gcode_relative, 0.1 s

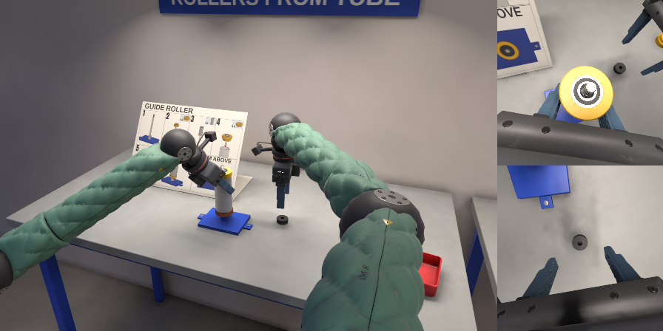R 1009 110 92, 0 0 -100, 97 24 0, 76. L 935 265 124, 60 -23 -77, -36 -93 -1, 49. Base. Camera 128 -257 633, 80 43 -42, 48 -88 -1

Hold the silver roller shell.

T2 G91 G1 X0.5 Y-0.6 Z0.0 A0.2 B-0.1 C0.0 S39.2
